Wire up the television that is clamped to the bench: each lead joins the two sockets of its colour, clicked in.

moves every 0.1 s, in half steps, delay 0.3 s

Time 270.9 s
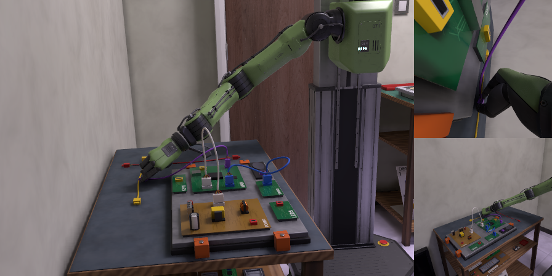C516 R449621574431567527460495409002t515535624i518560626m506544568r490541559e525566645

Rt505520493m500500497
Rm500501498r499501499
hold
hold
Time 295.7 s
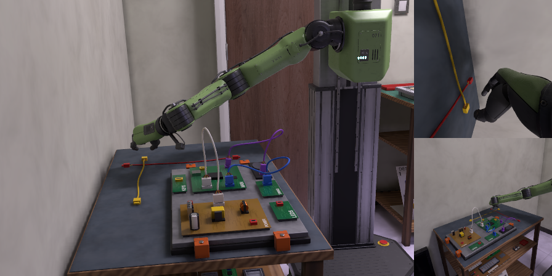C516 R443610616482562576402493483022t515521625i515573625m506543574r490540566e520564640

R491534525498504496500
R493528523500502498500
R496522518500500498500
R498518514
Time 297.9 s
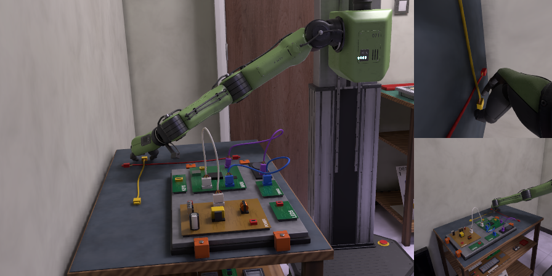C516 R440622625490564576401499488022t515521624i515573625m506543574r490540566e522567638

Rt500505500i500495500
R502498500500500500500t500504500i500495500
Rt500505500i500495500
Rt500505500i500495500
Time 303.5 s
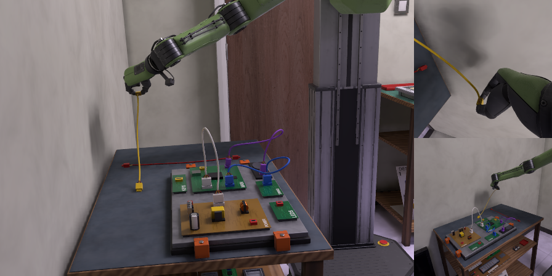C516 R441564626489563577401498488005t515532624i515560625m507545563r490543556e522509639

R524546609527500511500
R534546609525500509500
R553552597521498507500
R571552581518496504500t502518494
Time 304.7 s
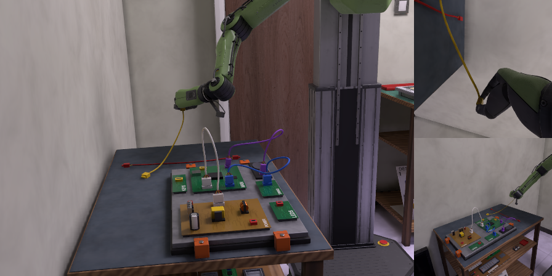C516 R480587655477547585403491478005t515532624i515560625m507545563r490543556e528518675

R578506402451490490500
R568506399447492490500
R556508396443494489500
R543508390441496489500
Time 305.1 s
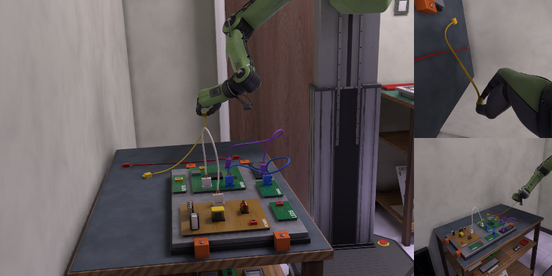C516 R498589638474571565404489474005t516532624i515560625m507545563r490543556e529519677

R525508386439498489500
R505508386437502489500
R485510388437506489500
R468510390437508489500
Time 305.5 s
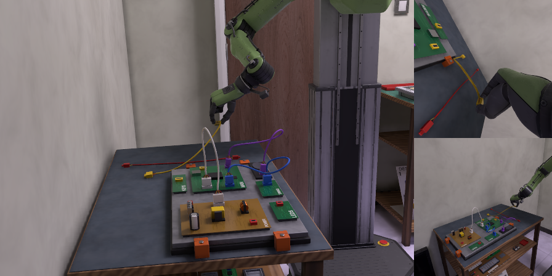C516 R507591614479593530404486476005t516532624i515560625m507545563r490543556e530522674

R456514394435510484500
R445518401434512482500
R441528415436512477500
R444536431442512475500
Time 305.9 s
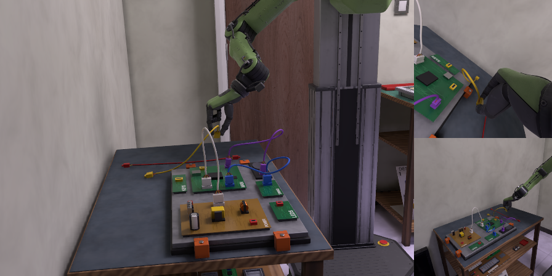C516 R503594592486599493402485487005t515532624i515560625m507545563r490543556e530523670

R460542461462506480500
R480540486481500488500
R492526499
hold
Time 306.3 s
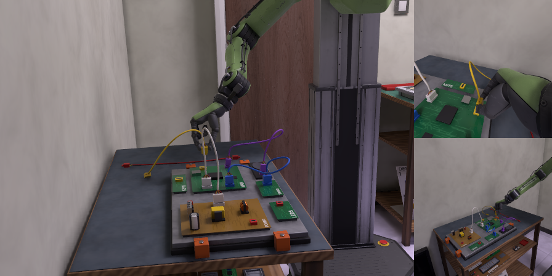C516 R493601574500587451400500499005t516532624i515560625m507545563r490543556e533528662

R498498502500500500500
hold
hold
R500500500
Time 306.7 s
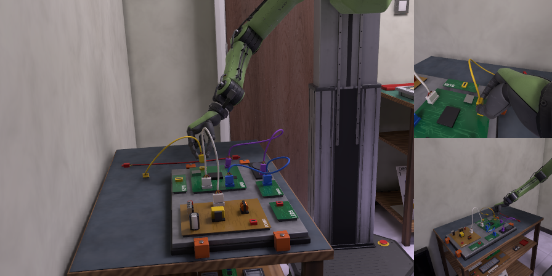C516 R492605573503586449400502498005t515532624i515560625m507545563r490543556e535529661

hold
hold
R502500498504498502500
R502502496511496505500
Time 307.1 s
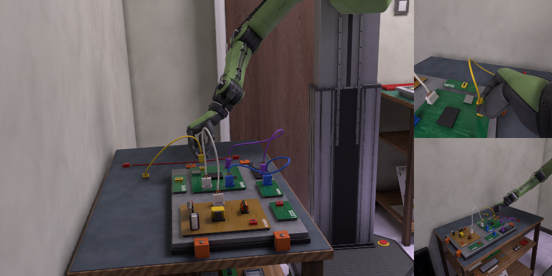C516 R492604573503586449400502498005t515532624i515560625m507545563r490543556e535529661

R505504494515496508500
R505506493517494508500
R503508494515496506500
R500508498
R500510500504500500500
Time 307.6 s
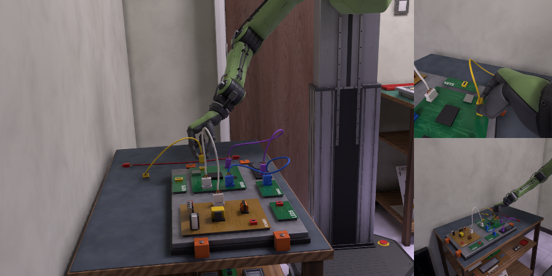C516 R492605573501590456400499496005t515532624i515560625m507545563r490543556e536531659

R500508500
R500504498
R500502496
R502500496
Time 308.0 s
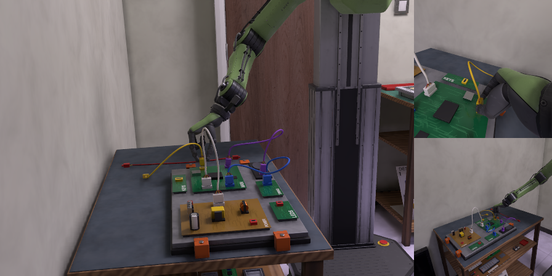C516 R492607572500592461400497494005t515532624i515560625m507545563r490543556e538532657

R502500502
R501500506
R499500508
R498500504
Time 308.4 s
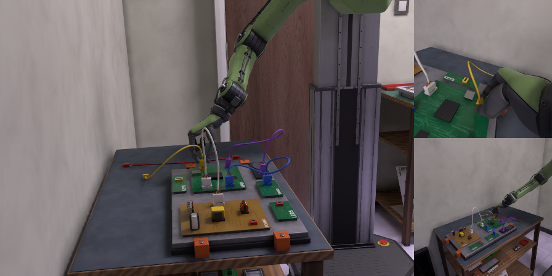C516 R493608572500592461400497494005t516532624i515560625m507545563r490543556e538532656

R496502498
R499502494t501518494i504480492
R503502494
R504502496500498500500
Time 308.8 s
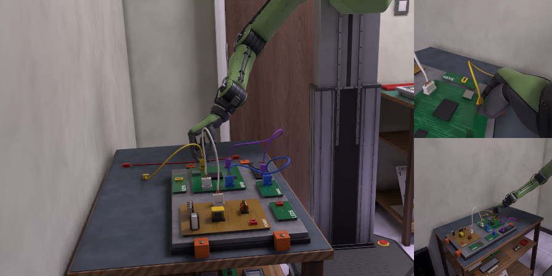C516 R492608573500592461400497494005t516532624i515560625m507545563r490543556e538532657

R506502501
R504502502500500500500
R498502504
R494502503500496502500
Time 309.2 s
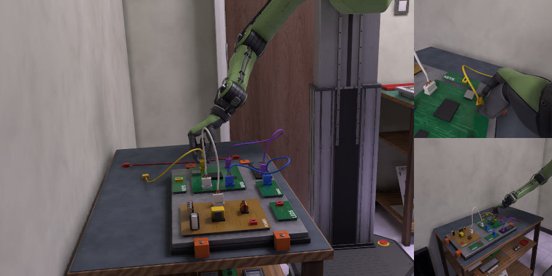C516 R493608572500592461400497493005t514532624i518560625m507545563r490543556e538533656

R492502501498488504500
R494502499496482504500t504518494
R498504500496480504500
R504502500498490502500
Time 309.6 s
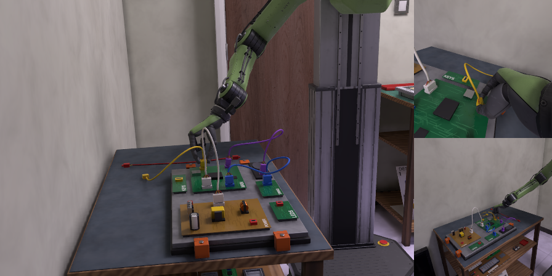C516 R492608573500592461400497491005t514532624i518560625m507545563r490543556e538532657

R506502501504506498500
R506504501506520497500
R504504500509530495500
R502504502509530495500
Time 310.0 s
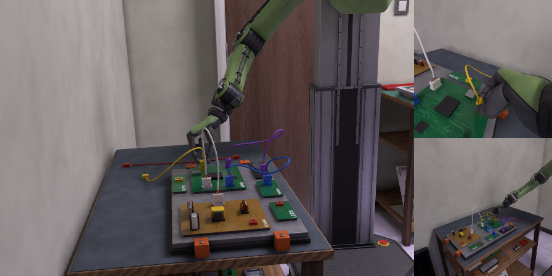C516 R493608573503591460402495482005t516532624i518560625m507545563r490543556e537532658

R497504506506520497500
R495506507502500500500t505518494
R493506507498480504500
R493506509495470506500
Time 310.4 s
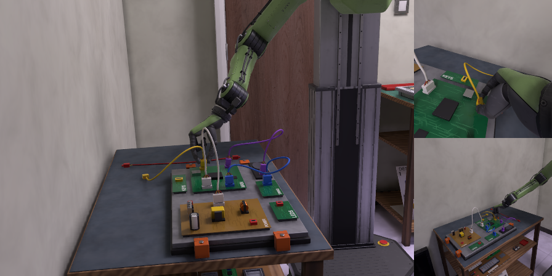C516 R493608573498593464400498500005t515532624i518560625m507545563r490543556e539533654

R497506508496470504500
R501506506t500518494i501481492
R502506504502502500500
R502506502504512498500
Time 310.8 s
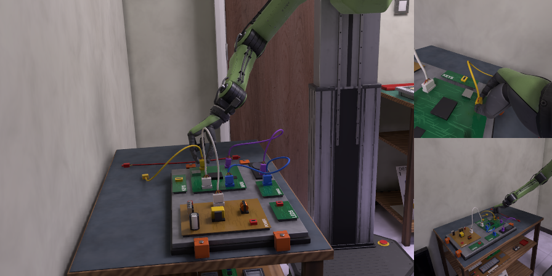C516 R492609574501593462401495487006t520532624i518560625m507545563r490543556e537532658

Rt498518494
hold
hold
hold
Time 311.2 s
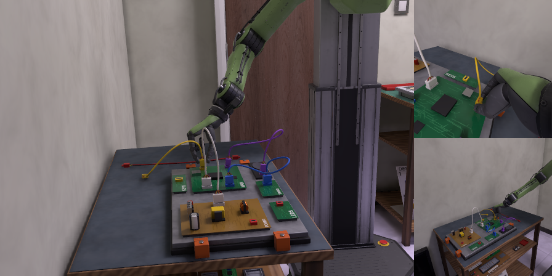C516 R492609574501593462401496487006t520532624i516560625m507545563r490543556e537532658

R502506504500496500500t499527489i504473487
R499508506500488502500t500533486i506468483
R497508508498482504500t500533485i506467482
R495510507498480504500
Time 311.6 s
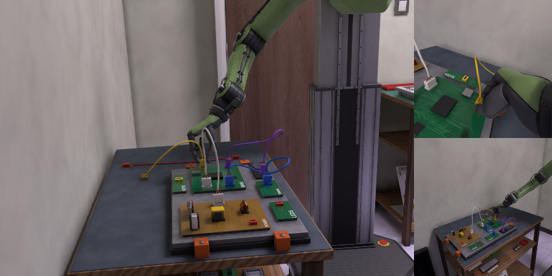C516 R492609574501593462401496487006t519532624i516560625m507545563r490543556e537532658

R497512508500490502500
R501512506506508499500
R504512504508522497500
R504512500509526495500t497532486
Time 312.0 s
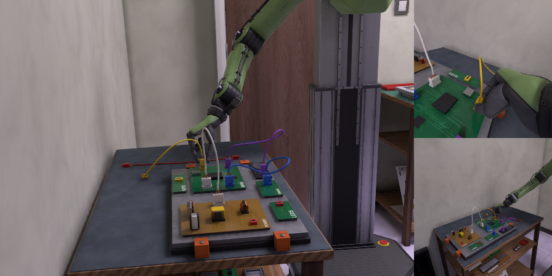C516 R492609575504592460403493475005t520533624i516559625m507545563r490543556e536530660

hold
R500514504502496500500
R498514504500488502500
R497514506500492500500
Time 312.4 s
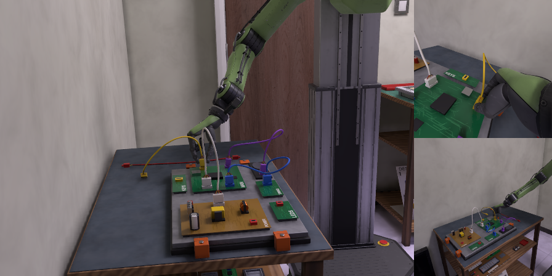C516 R492609575500593463401496488004t519533624i516560625m507545563r490543556e538532658

R500514504
hold
Rt497532486
hold
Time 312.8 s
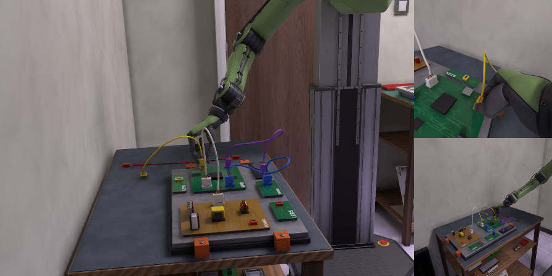C516 R492609575502593462402495483004t519533624i516560625m507545563r490543556e537531659

R500514504502498500500
R498514504502490502500
R498516504502484502500t496531486i507466481
R498518502500484502500
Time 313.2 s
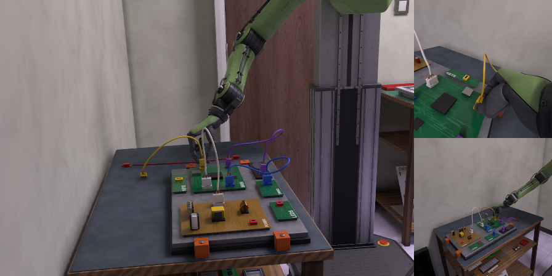C516 R492609575502593462402495482004t519533624i516560625m507545563r490543556e537531659

R498520502502490502500
R500522502506502501500
R502520498506512497500t503534484i507468483
R504512496506516497500
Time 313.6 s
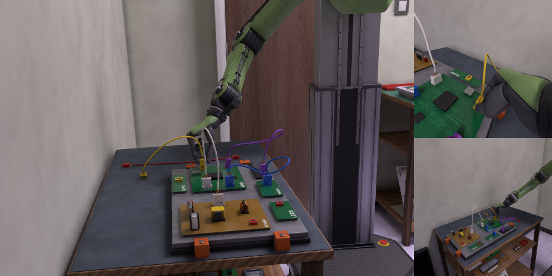C516 R492610575503592462404492473005t517533624i516560625m507545563r490543556e536531660

hold
R500512498502498500500
R498512498498490500500
R498512498498492500500
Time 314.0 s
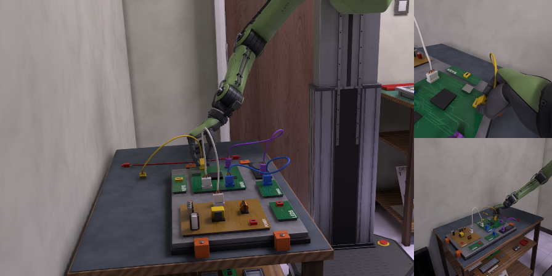C516 R492611575502594465402494480005t515533624i516560625m507545562r490543556e538532658

hold
R500510496
hold
hold
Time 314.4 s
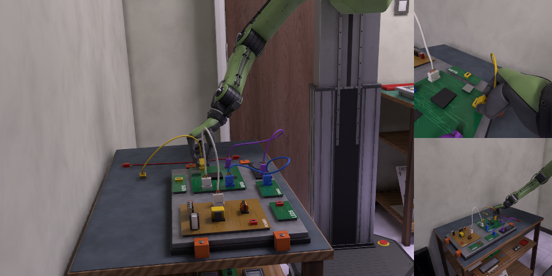C516 R492612575503593463403494476005t516533624i516560625m507545562r490543556e538532659

R500506496t503533485i506468484
R500504496t503530487i506470486
R500500496502502500500t502528488i505472487
R500498496502504500500t503527489i505473488
R500496498500508498500t503526490i505474489
R500494502500512498500t503526490
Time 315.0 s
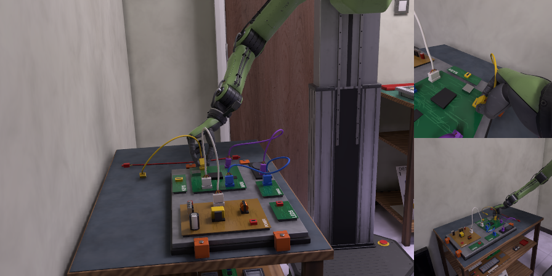C516 R492611575503593464403494476005t516533624i516560625m507545562r490543556e537532659

R499494506502516498500i505475489
R499496510504516498500t503526490
R501500512
R501502512502504500500
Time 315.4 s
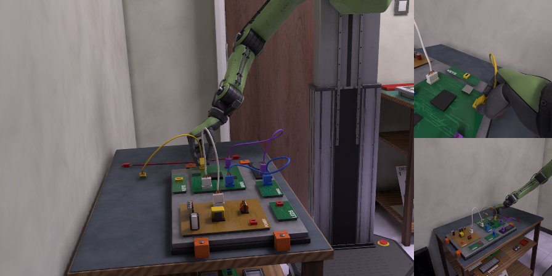C516 R492610576501593464402495482005t515532624i516560625m507545562r490543556e537532659

hold
R500500502
Rt503525491i505476490
hold
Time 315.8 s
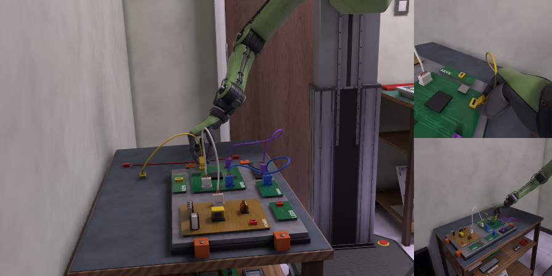C516 R492610578500594466401496488005t515532624i516560625m507545562r490543556e537532660

hold
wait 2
R498500498
hold
hold
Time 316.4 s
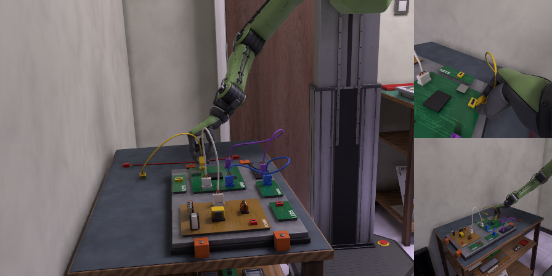C516 R492610578500594466401496488005t515532624i515560625m507545562r490543556e537532660

hold
R502502502500502500500
R502506504502506498500t503523491i504477491
R504508502502506498500
R502506500502504498500t503522492i503478491
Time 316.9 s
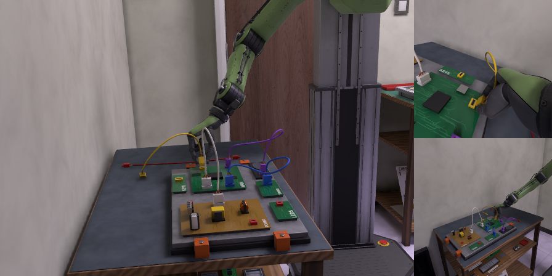C516 R492611578500594466401496489005t515532624i515560625m507545562r490543556e537532659

R503504494t504521493i498479491
R501500492500502500500
R501498492
R501496492
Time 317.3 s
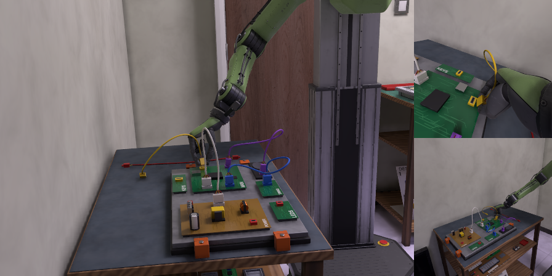C516 R492612578500595467400497492005t511533624i517560626m507545562r490543556e538533658

R501496490
R501496488
R501496488
hold
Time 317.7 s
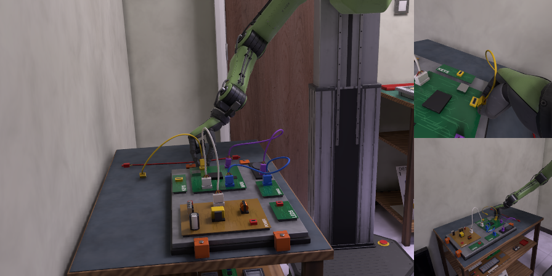C516 R492612577499595468400497493005t511532624i516560625m507545562r490543556e539533657

hold
hold
R500494498
R500492500
